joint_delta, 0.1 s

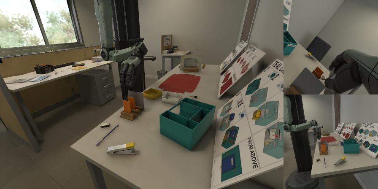R joints -84 -14 116 -60 -81 68, 315 335 924, 45 5 -89, 87 20 45, 32, tips 23 50 148, 27 101 150, 5 101 150, -13 48 80. Torso joints 730. Base. Camera 820 756 1154, -75 -52 -41, -55 84 -7

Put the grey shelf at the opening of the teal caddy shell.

R496500489496503513501t500500500i500500500m500500500r499500500
